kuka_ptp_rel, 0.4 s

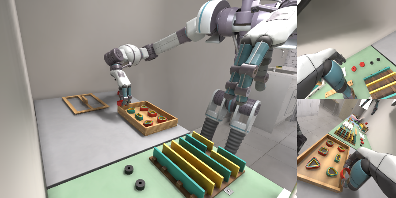R joints 33 61 -31 105 93 -68 -57, 547 -327 89, 0 0 -100, 19 98 0, 37, tips 21 29 153, 33 86 154, 9 87 154. L joints 58 61 -35 128 52 -90 50, 598 279 333, 0 0 -100, -100 0 0, 119, tips 22 14 152, 30 -130 154, 6 -130 154. Torso joints 547. Base. Camera 991 404 416, -61 -72 -34, -78 63 7

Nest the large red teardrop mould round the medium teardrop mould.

R: PTP_REL {A1 -0.63, A2 0.31, A3 -1.31, A4 1.40, A5 3.69, A6 -6.31, A7 -12.66}
R: GRIP(22.3)
